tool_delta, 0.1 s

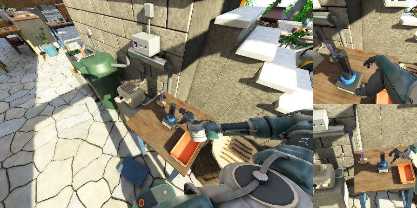R 150 561 365, -43 82 37, 68 2 74, 74, tips 15 3 125, 24 92 126, 6 92 125, -10 40 66, -21 39 60. Base. Camera 687, 0 75 66, 100 0 0

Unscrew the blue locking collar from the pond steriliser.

R505501516492500510494t500505500i500498500m500497500r500501500l500500499 B500500500
